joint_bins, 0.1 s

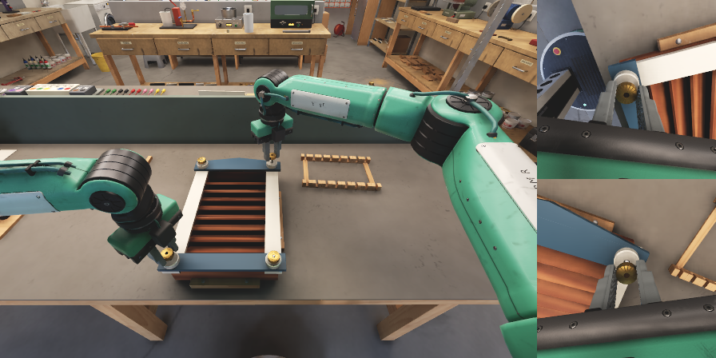R joints 95 12 -96 70 -84 87 -152, 684 -8 116, 1 -1 -100, 49 -87 1, 24. L joints 95 58 -92 142 93 -89 148, 361 214 111, -1 -1 -100, 90 -43 0, 25. Torso joints 607. Base. Head 0 44. Camera 137 1 542, 72 0 -70, 0 -100 0

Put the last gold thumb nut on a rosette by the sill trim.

127 128 128 128 127 127 128 0 127 128 128 128 127 128 128 0 128 128 128 128 128 128
